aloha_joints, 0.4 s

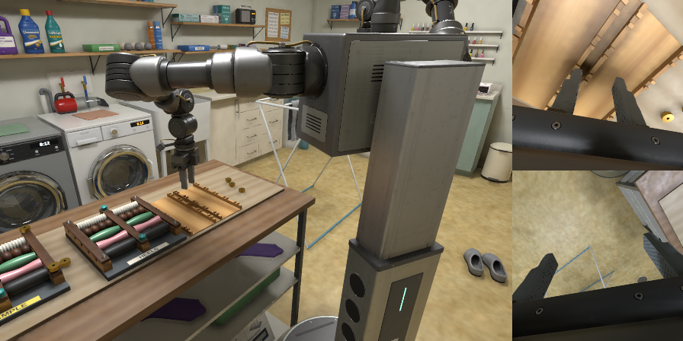R joints 135 33 -90 137 -76 43 -160, 339 -186 453, 0 0 -100, 0 100 0, 110. L joints 87 66 -113 111 -66 -10 5, 406 448 98, 0 0 -100, 78 -63 0, 40. Torso joints 837. Base. Camera -610 589 582, 85 -34 -40, -36 -93 1
[1.525, 1.147, -1.980, 1.942, -1.153, -0.179, 0.079, 0.36, 2.355, 0.570, -1.577, 2.392, -1.323, 0.746, -2.795, 1.00, 0.837, 0.000, 0.000, 0.000]

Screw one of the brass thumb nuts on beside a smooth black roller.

[1.505, 0.910, -1.959, 2.043, -1.190, -0.232, 0.572, 0.36, 2.356, 0.568, -1.576, 2.390, -1.323, 0.748, -2.794, 1.00, 0.836, 0.000, 0.000, 0.000]
